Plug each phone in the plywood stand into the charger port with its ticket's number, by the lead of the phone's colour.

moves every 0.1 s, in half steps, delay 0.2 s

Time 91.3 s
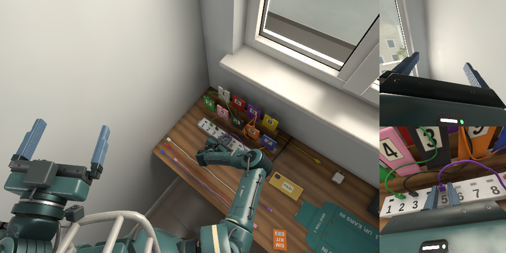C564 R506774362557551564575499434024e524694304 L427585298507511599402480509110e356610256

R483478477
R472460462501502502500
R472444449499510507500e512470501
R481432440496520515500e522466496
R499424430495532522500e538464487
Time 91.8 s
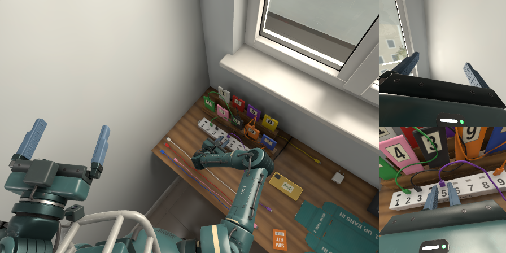C564 R501767355558551564574500433024e525692304 L427585298507511599402480509110e356610256

R519418421495542527500e554464475
R538422410494548529497e568464462
R552438399493550528500
R564456391492554526500
R571472386493556523500
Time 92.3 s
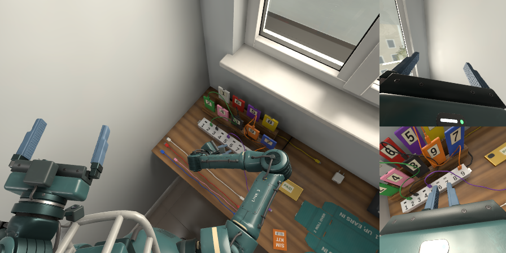C564 R505747334562568541546511412021e537683299 L427585298507511599402480509110e356610256

R572490383493556519500
R571508381491556515500
R570526384491558513500
R566546390492558510500
R558564405490556507500
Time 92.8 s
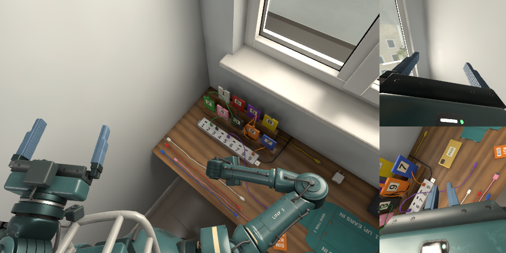C564 R523743303559580505496509401021e557680278 L427585298507511599402480509110e356610256

R545578422491554504500
R533584443492546502500
R522582461494532501500
R512572479496520502500e493512514
R507556490498510501500
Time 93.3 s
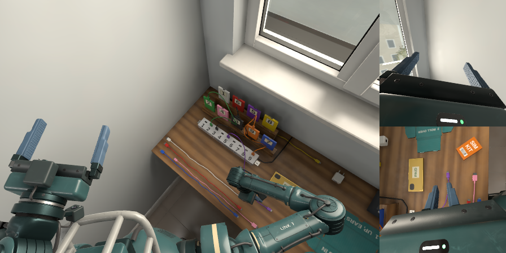C564 R536762282550582473450501413021e565682262 L427585298507511599402480509110e356610256

R503538497
R501522497
R502510499
hold
hold
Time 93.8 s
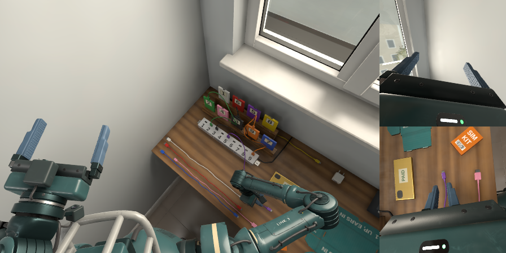C564 R537774280548582468445500417021e564685265 L427585298507511599402480509110e356610256

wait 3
R505508496500500500509
R512516488
R525530478
R533542472500502500500
R532542474
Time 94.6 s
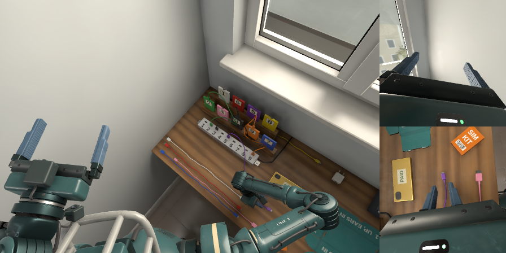C564 R539775278548582468445500417030e564685265 L427585298507511599402480509110e356610256

R524534480
R513520490
R506510495
hold
hold
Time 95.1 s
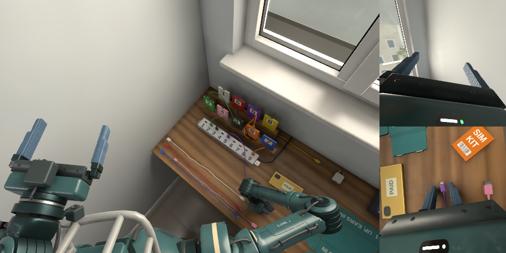C564 R546784273548582468444500417030e565687262 L427585298507511599402480509110e356610256

R502504499500500500470
hold
hold
hold
hold
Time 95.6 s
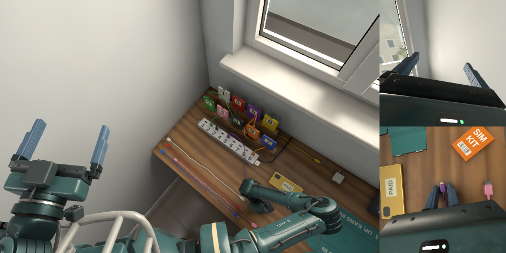C564 R545784272548582468444500417016e565687262 L427585298507511599402480509110e356610256

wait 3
R503492501
R501478502
R494454507503502501500
R484434514505504502500
R477426522516512501500
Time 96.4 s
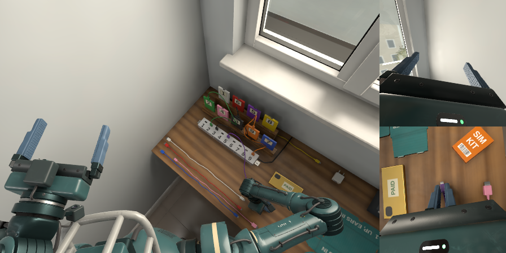C564 R546782273548582468444500417011e565686261 L428585298507511599402480509110e356610256

R472426530529522502500
R468428541537530505500
R463430548542534505500
R462434555545534506500
R462438561545534506500
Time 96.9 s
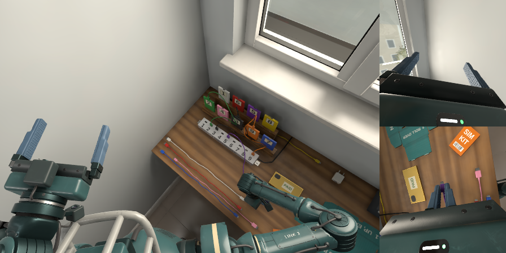C564 R539764280541589479432514428011e569679251 L427585298507511599402480509110e356610256

R462444566545534506500
R462446570545534506500
R465448578545534506500
R469454580545532506500
R473458585546534505500
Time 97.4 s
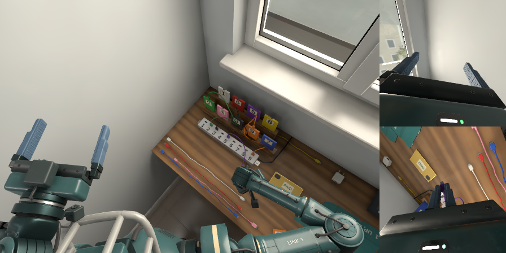C564 R530749295534594503414533460011e569677251 L427585298507511599402480509110e356610256

R478458587546534505500e487500548
R482462590545534506500e485496549
R486466590545534506500
R492470592545534506500
R497472594545532506500
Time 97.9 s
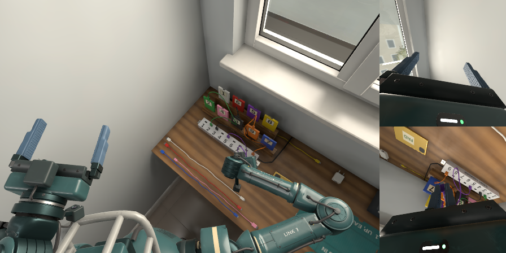C564 R522735320536587534407535508011e565677262 L427585298507511599402480509110e356610256

R504476595546532505500
R510480592546534505500
R516484592545532506500e474506543
R520490592542530505500
R527496593533522505500
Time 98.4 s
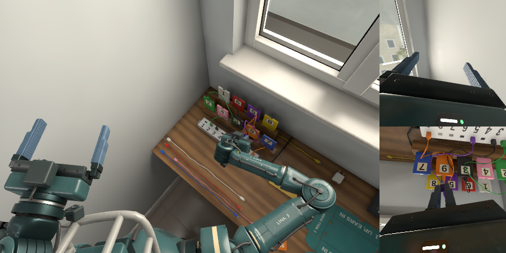C564 R522728345546570555415518549011e559680275 L427585298507511599402480509110e356610256

R536506593521514503500
R544512590
R545518578502502499500
R539516561
R532514540e490500511
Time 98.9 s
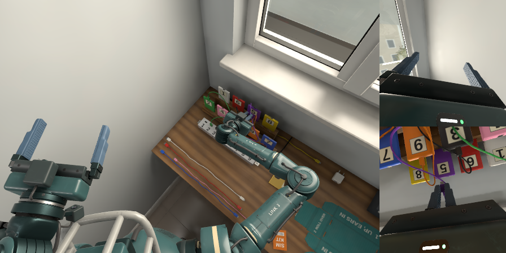C564 R530728370555556562425500566011e552682285 L427585298507511599402480509110e356610256

R519510522e497494503
R511506510
hold
hold
hold
